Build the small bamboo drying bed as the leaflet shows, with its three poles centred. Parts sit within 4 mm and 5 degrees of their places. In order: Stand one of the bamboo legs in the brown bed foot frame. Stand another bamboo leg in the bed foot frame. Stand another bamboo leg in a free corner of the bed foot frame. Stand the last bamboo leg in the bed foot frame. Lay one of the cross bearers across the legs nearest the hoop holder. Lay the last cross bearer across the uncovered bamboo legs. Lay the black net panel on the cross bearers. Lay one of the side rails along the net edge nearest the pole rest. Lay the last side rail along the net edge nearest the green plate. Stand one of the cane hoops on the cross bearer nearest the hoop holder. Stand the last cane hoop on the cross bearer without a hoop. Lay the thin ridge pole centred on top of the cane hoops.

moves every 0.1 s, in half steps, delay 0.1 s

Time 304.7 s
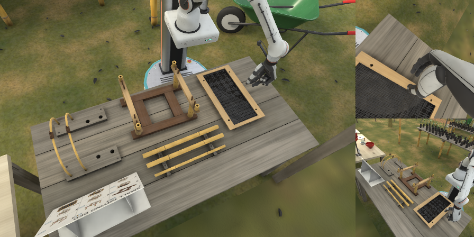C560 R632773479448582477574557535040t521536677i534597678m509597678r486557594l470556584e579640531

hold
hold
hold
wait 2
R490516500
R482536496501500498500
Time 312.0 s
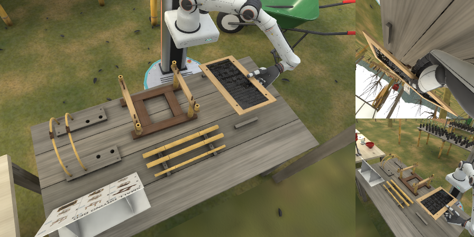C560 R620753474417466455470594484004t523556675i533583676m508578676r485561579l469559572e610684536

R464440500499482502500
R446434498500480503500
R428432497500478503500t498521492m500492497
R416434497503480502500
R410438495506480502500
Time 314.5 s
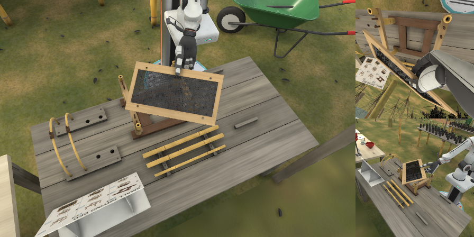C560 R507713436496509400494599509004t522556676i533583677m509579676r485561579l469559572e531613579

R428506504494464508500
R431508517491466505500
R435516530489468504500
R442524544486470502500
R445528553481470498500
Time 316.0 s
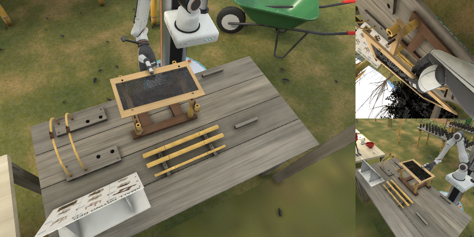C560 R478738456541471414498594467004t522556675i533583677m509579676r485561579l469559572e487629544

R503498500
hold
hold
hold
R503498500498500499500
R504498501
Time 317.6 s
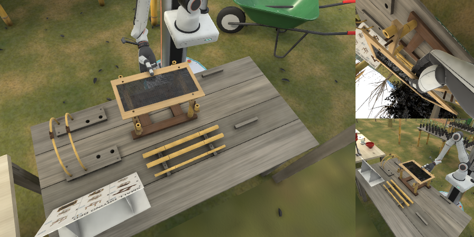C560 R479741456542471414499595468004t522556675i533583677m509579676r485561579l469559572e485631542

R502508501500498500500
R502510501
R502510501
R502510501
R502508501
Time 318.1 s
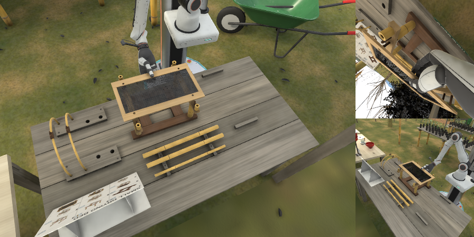C560 R479744456543472414499595468004t522556675i533583677m509579676r485561579l469559572e483633541

R502508501
R502510501
R500510500
R500508500
R502508501
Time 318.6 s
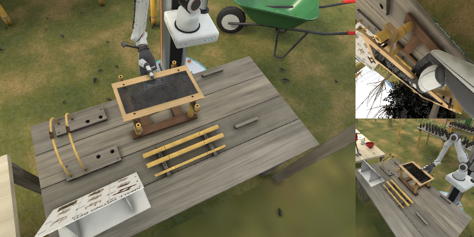C560 R479747456543472414499595468004t521556675i533583677m509580676r485561579l469559572e480635539

R502510501
R503510500
R503510500
R502510501
R502510501
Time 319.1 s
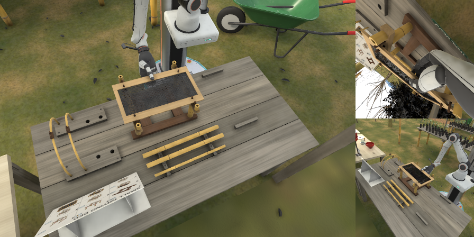C560 R479750456543472414499595468004t521556675i533583677m509579676r485561579l469559572e478638538

R502508501
R502508501
R502508501
R502506501
Rt496521491i500495498m499492497
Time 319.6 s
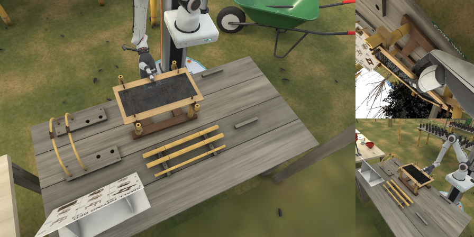C560 R479753456543472414499595468004t521556675i533583677m509579676r485561579l469559572e477639537

R502498501
hold
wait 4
R500498500t497517493i499496499m500494498
R500496500t499507498i500498500m500498500
Rt500499500i500501500m500501500l500500501
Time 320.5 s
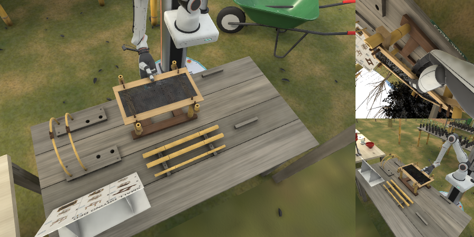C560 R479752456543472414499595468005t521556675i534584677m508580677r485561579l469559572e477639537

Rt500499500l500500501
Rt500498500i500502500m500502500l501500500
Rt500498500i500502500m500502500l501500500
Rt500494500i500506500m500506500r500499501l501499501
Rt500486500i500514500m500514500r501497504l501497504
Rt500487501i500513501m500513501r501495506l501496505
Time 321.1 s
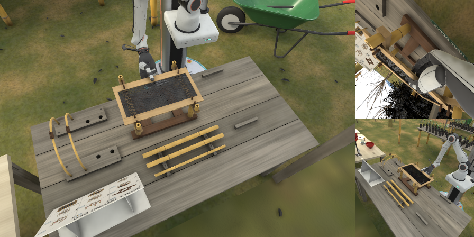C560 R479752456543471414499595468016t521550676i534589677m508585677r485560580l469558573e477639537

Ri500506501m500507501r500498509l501498507
R502500501t500498501i500497501m500499501r500499506
R498500509i500494500r500499504l501499504
R495498516t500501500i500495500r500500503l501500502
R487498526r500500503l501500503
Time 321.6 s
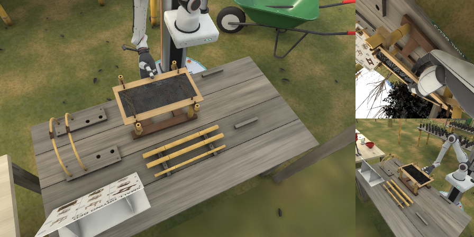C560 R478752458543471414499595468033t521539677i534594678m508593678r486556590l470555582e476639538

R484500533
R481498541r500500502l500500502
R477494545500498500500
R473482550502492501500
R472466552505484504500
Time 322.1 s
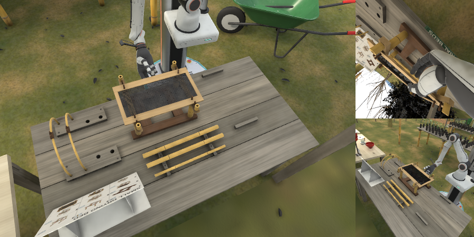C560 R473751468544472415500595469032t521540677i534593678m508593678r486557593l470555584e473638547

R470448548506480505500
R473438540508478506500
R488440519511480506500
R502444497514482501500
R519444469519484495500
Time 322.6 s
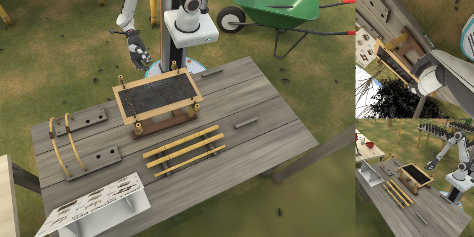C560 R468738478558481421501597478032t521540677i534593678m508593678r486557593l469555584e484627555

R531444451526486490500
R542450437531492484500
R547458430537500479500
R547470430537510476500
R546476432535516474500
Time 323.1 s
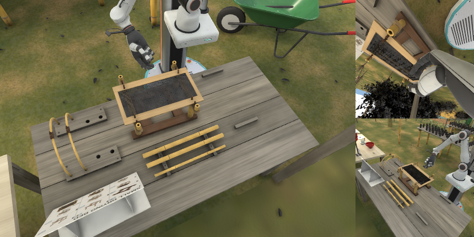C560 R477726463561496421517598508032t521540677i534593678m508593678r486557593l469555584e499621551

R542482437534520473500
R537488443533522475500
R535492449530524475500
R532492449531526474500
R530494452528526474500
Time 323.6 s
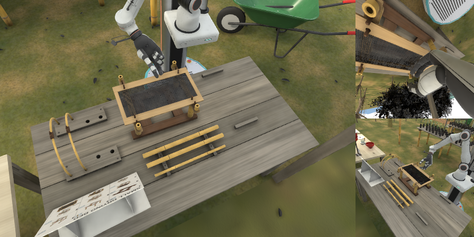C560 R487723445544510411545584531032t521540677i534593678m508593678r486557593l469555584e506619548

R528496455528528474500
R528498458527528473500
R527498460527528473500
R524500463527528473500
R524502466525530471500
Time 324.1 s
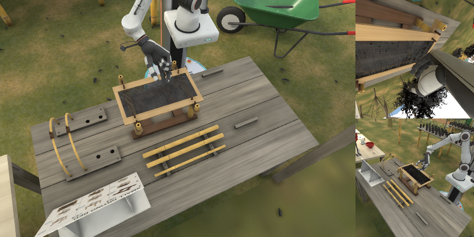C560 R494723433523527407573559535032t521540677i534593678m508593678r486557593l469555584e509620544

R523502465525530471500
R523502467524528473500
R522504469524528473500
R521504471525530471500
R521504471525530471500
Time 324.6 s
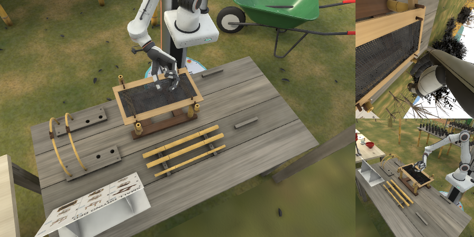C560 R499726423507546412593529522032t521540677i534593678m508593678r486557593l469555584e510621540

R522504469524530470500
R519504469522530472500
R519504469522528472500
R520502468524528470500
R522504466524530470500
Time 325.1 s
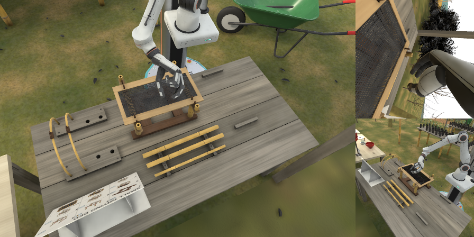C560 R505728414498568427600496494032t521540677i534593678m508593678r486557593l469555584e511623535

R522504466522530472500
R522502466521530471500
R521504463521530471500
R521504463524530470500
R521508461524530470500
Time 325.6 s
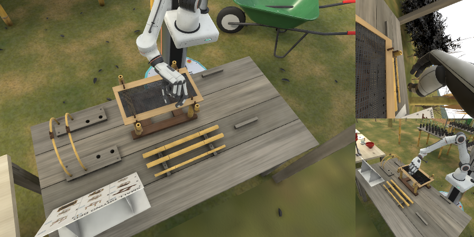C560 R511731404501583445589474462032t521540677i534593678m508593678r486557593l469555584e512626528

R521508461522530472500
R522512459522530472500
R523514455522530472500
R523518452522530472500
R525524449524530473500
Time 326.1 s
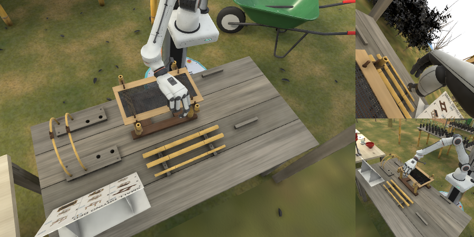C560 R517736392513593464564465432032t521540677i534593678m508593678r486557593l469555584e512633518

R527534443524532476500
R531544438525532479500
R531556435525528484500
R532570434526524493500
R530580442521516506500
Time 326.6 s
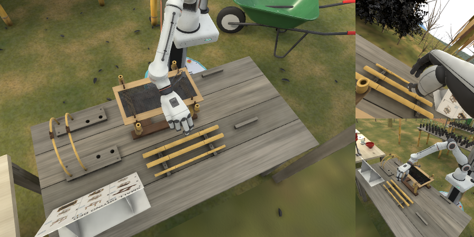C560 R526750376523596485538477410032t521540677i534593678m508593678r486557593l469555584e514648502

R528588451516506518500
R520580468511498524500
R514566483507494526500
R509550492505492522500
R505536497502494517500
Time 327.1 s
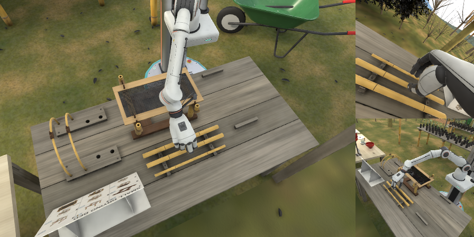C560 R530770368507600498540496408032t521540677i534593678m508593678r486557593l469555584e520665491

R500516500
R499502502
hold
hold
hold
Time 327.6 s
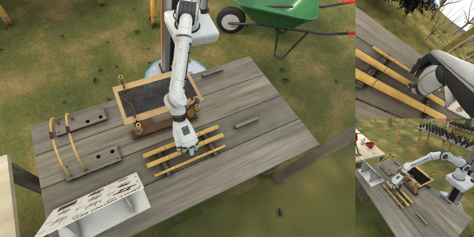C560 R530773368501600499542498409032t521540677i534593678m508593678r486557593l469555584e521666490

hold
hold
R499498504
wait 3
R502508501502500501500
R502518501
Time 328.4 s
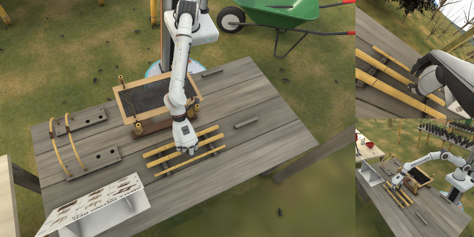C560 R530773368501600499542498409032t521540677i534593678m508593678r486557593l469555584e521667490

R502530501
R500530503t500501500i500498500m500498500
R500530503t500504499i500499500m500498499l501501499
R500526503t500503500i500499500m500498500l501500500
R500520500t500505500i500496500m501495500
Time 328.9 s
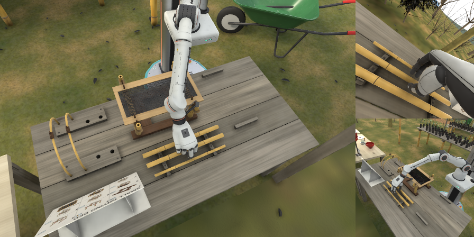C560 R530782368501600500542499409028t521542676i534592678m508591677r486557593l470555584e521671488

R500512503
R500506503t500504500i500495500m500495500
Rt500504500i499500500m499500500
Rt500503499i499498500m500498499
Rt501513496i499494498m500493497r500501497l500501497
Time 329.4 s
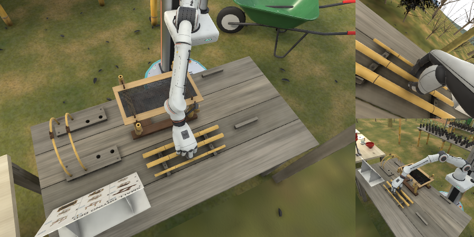C560 R530784368501600500542499409021t521546677i533589678m509589678r486557593l470555584e521672488

Rt502522492i499488496m500488495r500500496l501500496
Rt502524492i498487496m499487495r500500496l501501496
Rt502524492m499487495r500500496l501501496
R500490503r500500496l501501496
R500482503r500501496l500501497
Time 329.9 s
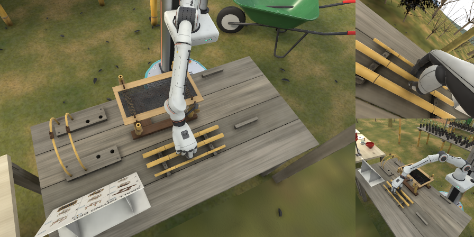C560 R530784368501600500542499409018t521548676i533587678m509587678r486557586l470557578e521672488

R499464502r500501496l500501497
R496448505
R490426515r499501496l500501497
R483412525
R474404533
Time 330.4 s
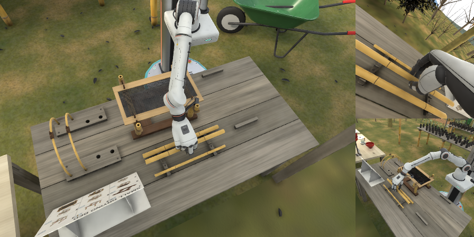C560 R528768371501600499542499409018t521548676i533587678m509587678r486558581l469558574e520661493

R471412540503500500500r500502498l500501498
R468416544
R466418547
R463418550502502501500r499502499
R461422553
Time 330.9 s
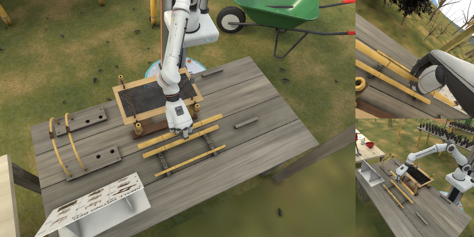C560 R519746383501600499541499409018t521548676i533587678m509587678r486560579l469559572e518643506

R458426556
R457430558504502501500
R454436561
R452444564
R456464559503500500500
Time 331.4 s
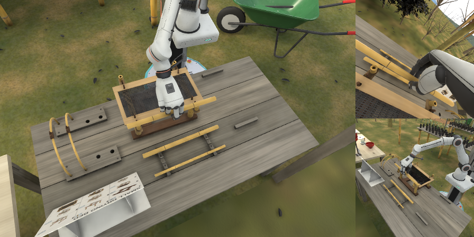C560 R506727400500600499539499408018t521548676i533587678m509587678r485561579l469559572e516629522

R463484547
R474504533
R483516525
R488526519
R493530512
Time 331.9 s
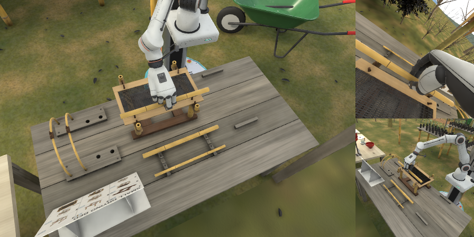C560 R500729407501600500539500408018t521548676i533587678m509587678r485561579l469559572e514627526

R497532508502502501500
R499526504
R500514503500500500500
R500502503
hold
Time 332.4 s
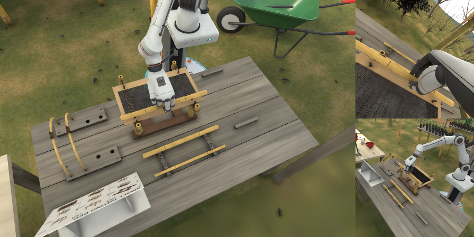C560 R500735408500600501539501408018t521548676i533587678m509587678r485561579l469559572e513628525

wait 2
R500502503
R500506503
R502508501
R502508501
R500510503
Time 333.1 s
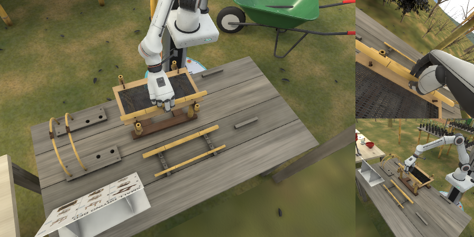C560 R500737408501600501539501408018t521548676i533587678m509587678r485561579l469559572e513628524

R500510503t501523492i499488496
R500508503
R500508503
R500508503
R500508503
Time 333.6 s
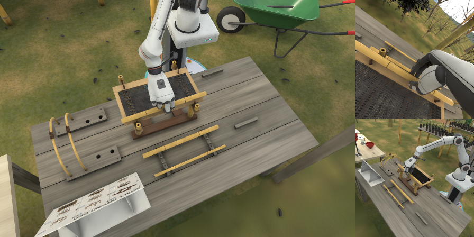C560 R500741408500600501539501408018t521548676i534587678m509587678r485561579l469559572e513629523

R502508501
R502508501
R500508503
R500508503
R500510503
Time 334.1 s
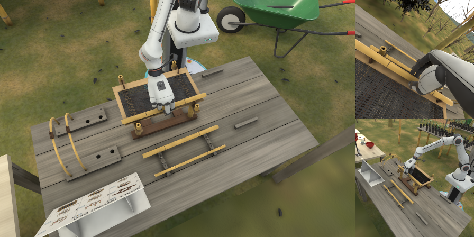C560 R500743408501600501539501408018t521548676i534587678m509587678r485561579l469559572e512630522

R500510503
R500508503497498500500
R500506503
R500502503500500500500
hold
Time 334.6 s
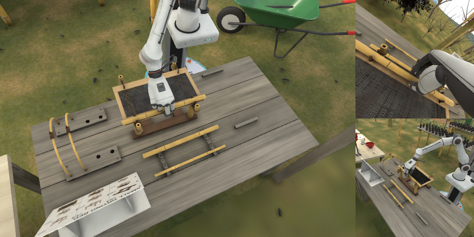C560 R500746408500600500539500408018t521548676i534587678m509587678r485561579l469559572e512630521

hold
Rt501517495i499492497m499491496
R500498503t500505499i500498499m500497499
Rt500499500i500501500m500501500
Rt500499500i500501500m500501500
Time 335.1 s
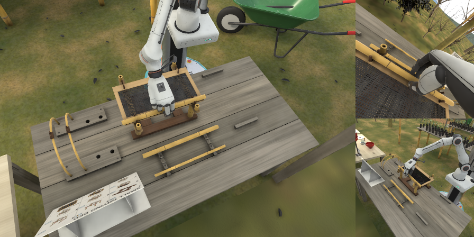C560 R500746408500600500539500408021t521546677i534588678m509588678r485561579l469559572e512630521

Rt500499500i500502500m500502500
Rt500498500i500502500m500502500
Rt500495500i500505500m500505500r500499502l500499502
Rt500494500m500504500r500498506l501498505
Rt500496500i500502500r500498505l501497508
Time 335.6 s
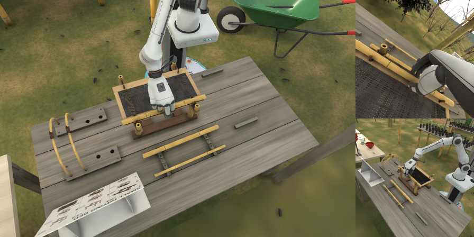C560 R500746408500600500539500408032t521540677i534594678m509594678r486559583l469558575e512630521

R500486503r500498509l501499505
R500472503r500500505l500500502
R503458500r500501505l501500502
R505452497r500500503l500500502
R513454490l500500502
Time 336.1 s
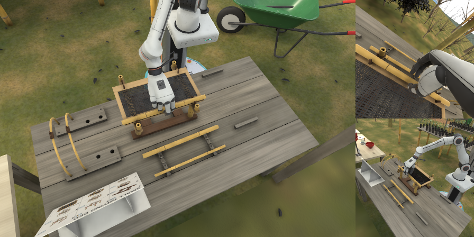C560 R500737407500600500539500408032t521540677i534593678m509594678r486558591l469557581e513629524

R519464482r500499502l500500502
R530482472r500499502l501500502
R541498458502498501500l501500502
R552520447503498502500l501499502
R557542438503498502500
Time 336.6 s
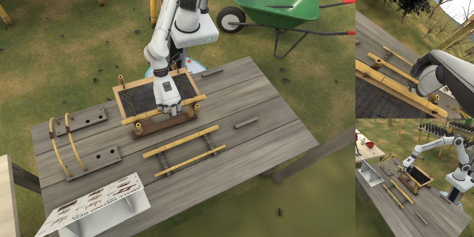C560 R509736398500600502540502408032t521540677i534593678m509594678r486557594l469556584e516632517

R554562441502498501500
R549576447502498501500
R545586456502498501500
R536590464502500501500
R524590476500500500500
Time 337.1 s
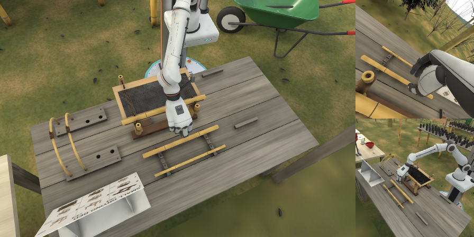C560 R523760383498600508541508409033t521540677i534593678m509594678r486557594l470556584e519649501

R514578486
R508564493497500500500
R502542497499500502500
R500522500
R499508502
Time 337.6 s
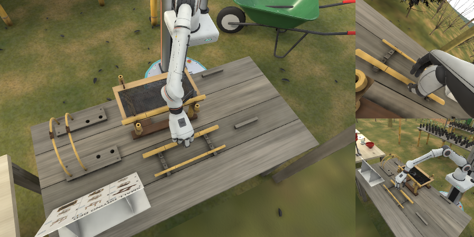C560 R524773381497600508542508410033t521540677i534593678m509594678r486557594l470556584e520658495

hold
hold
R500498503
R500506503
R502516501
R502526501498500499500
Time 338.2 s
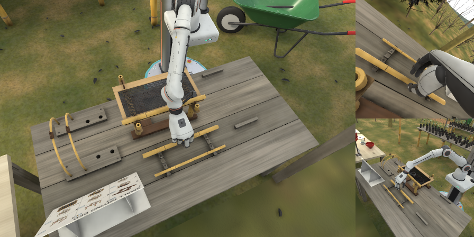C560 R524775381497600507542508409033t521540677i534593678m509594678r486557594l470556584e520659494

R502530501t500502500i500498500m500498500
R499532502t501504499i499499500m500498499r500500499
R500526500t500502500i500499500m500497500r500500501
R500520503t500504500i500496500m500495500r500500501
R500512503
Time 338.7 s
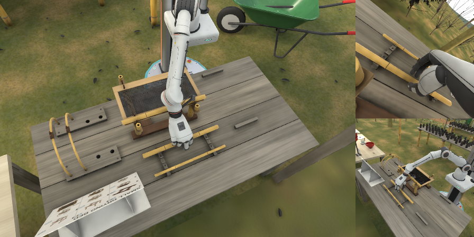C560 R524783381498600507542507409027t521543676i534591678m509590678r486557594l470556584e519663492

R500504503t500504500i500495500m500495500
Rt500504500i500495500m500495500
Rt500499500i500495500m499500500
Rt501508498i499497499m499496498r500500498l500500499
R499500502t502519494i498494497m499492496r500500496l501500496
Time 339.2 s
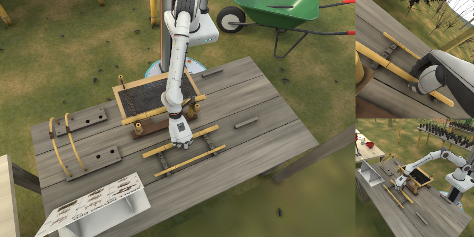C560 R524784381498600507542507409021t521544677i534586678m509587678r486557594l470556584e519663492

Rt503527491i498490496m500488495r500500496l501501496
Rt502525492r500500496l501501496
R502490501i498488496m500487495r500500496l501501496
R502480501r500500496
R500464503r500501496l500501497
